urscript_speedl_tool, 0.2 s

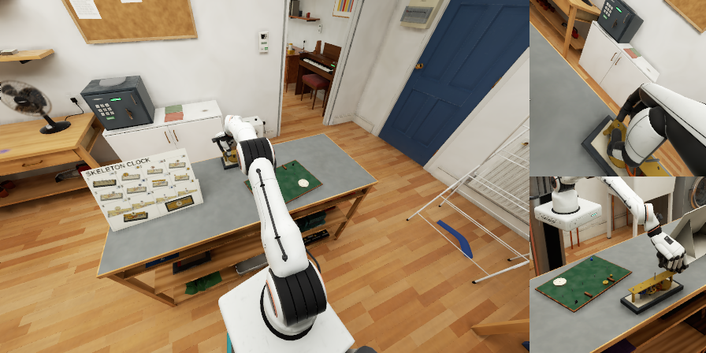R -249 699 880, -1 100 0, -60 0 80, 7, tips 24 46 154, 26 85 156, 9 64 89, -14 60 80, -31 60 72. Camera 783, 0 72 70, 100 0 0

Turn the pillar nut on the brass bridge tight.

speedl(in_tool([0.000, 0.001, 0.000, -0.01, -0.06, 0.68]), a=5)
rq_move(255)
set_thumb([0.000, 0.000, 0.000])
set_index([0.000, 0.000, 0.000])
set_middle([0.000, 0.000, 0.000])
set_ring([0.000, 0.000, 0.000])
set_little([0.000, 0.000, 0.000])
